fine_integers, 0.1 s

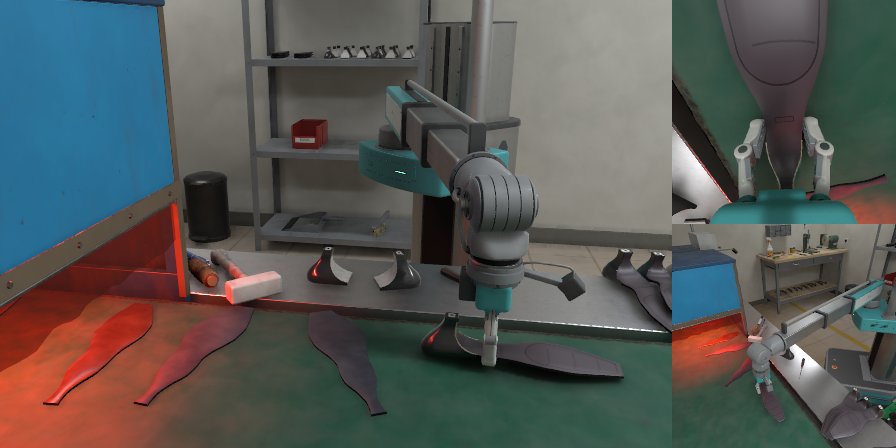R 562 787 14, 0 1 -100, 76 66 0, 36. Camera 1093 1232 407, -52 -79 -32, -83 55 -1
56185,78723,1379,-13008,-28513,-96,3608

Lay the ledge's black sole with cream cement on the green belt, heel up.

56104,78676,818,-12995,-28515,-74,3296
